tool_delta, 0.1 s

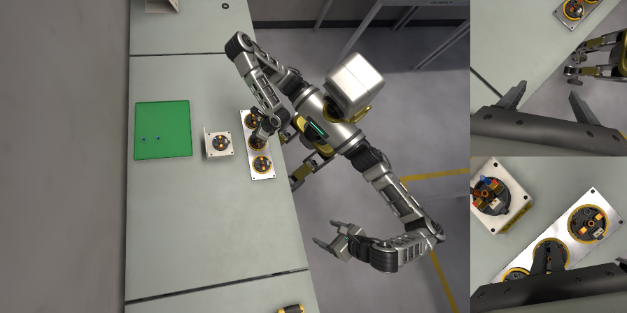R 181 885 440, -28 95 11, 37 0 93, 9. L 404 776 12, -27 91 32, 77 0 64, 84. Base. Camera 953, 10 93 34, 99 -10 0

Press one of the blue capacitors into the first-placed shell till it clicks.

R499499506500500500492 B500500500
